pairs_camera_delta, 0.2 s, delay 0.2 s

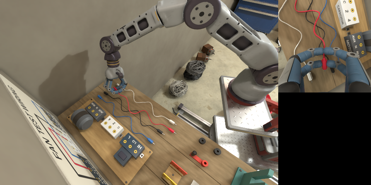R -124 -3 738, 2 87 49, -84 29 -47, 0, tips 18 -8 130, 18 5 131, -18 12 129, -18 -14 129. Base. Camera 655, -5 -59 -80

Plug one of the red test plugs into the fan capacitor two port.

position x=-4 y=+19 z=-36 rotation rx=-15.6 ry=+7.7 rz=+5.6 thumb thumb_x=+0 thumb_y=+7 thumb_z=-4 index index_x=+0 index_y=-11 index_z=-7 middle middle_x=+0 middle_y=-9 middle_z=-5 ring ring_x=+0 ring_y=+11 ring_z=-5 | base forward=+0 left=+0 turn_left=+0.0
